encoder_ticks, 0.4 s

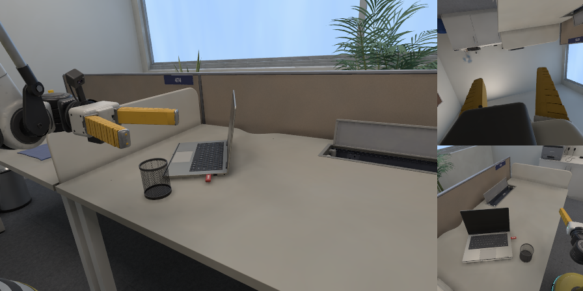R joints -20 17 161 -86 101 -91, 369 -146 280, 16 -98 -7, 99 17 -3, 111. Torso joints 20. Camera 60 -511 407, 75 57 -34, 58 -81 -8
1816,2236,3885,1070,3195,1015,111,20

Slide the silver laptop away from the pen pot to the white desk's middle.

1785,2268,3783,1167,3239,1078,111,20
